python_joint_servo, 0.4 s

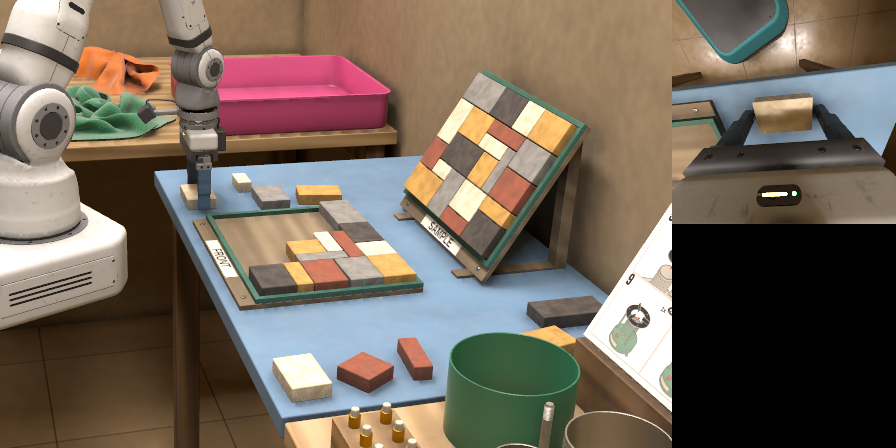R joints -11 23 137 0 19 36, 409 64 18, 1 0 -100, 43 90 0, 91. Torso joints 423. Camera -619 -1353 661, 64 67 -37, 73 -68 5
arm.servo_j([-0.184, 0.402, 2.393, -0.005, 0.337, 0.637])
arm.gripper.move(0.091)
torso.move(0.423)

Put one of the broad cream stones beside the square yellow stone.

arm.servo_j([-0.184, 0.404, 2.392, -0.005, 0.337, 0.637])
arm.gripper.move(0.067)
